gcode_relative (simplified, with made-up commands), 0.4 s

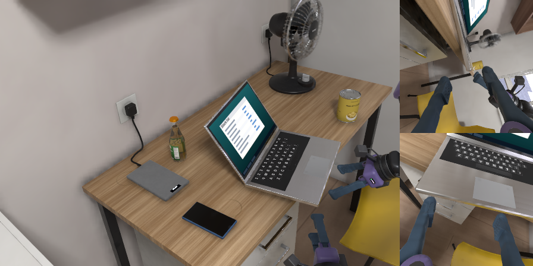R 382 -434 27, 75 22 -62, 28 -96 -1, 100. L 350 -259 6, 65 -76 0, 0 0 100, 55. Camera 80 354 743, 61 -56 -56, -71 -69 -8

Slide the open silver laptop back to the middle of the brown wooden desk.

T1 G91 G1 X0.6 Y0.5 Z-4.2 A-0.5 B0.0 C0.1 S100.0
T2 G91 G1 X0.1 Y0.1 Z0.0
